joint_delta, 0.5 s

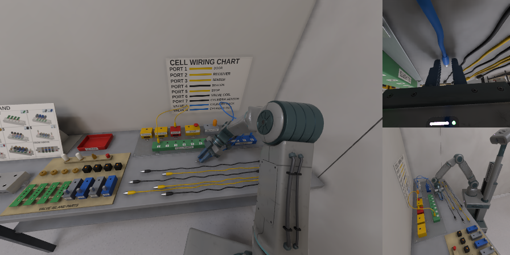R joints -5 31 10 106 38 65 47, 460 231 18, -37 56 -74, -83 -55 0, 20. Torso joints 374. Base. Head 14 37. Camera 8 172 579, 77 20 -61, 25 -97 0

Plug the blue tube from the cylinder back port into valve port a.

R500502500501500497498480 B500500500 E500500
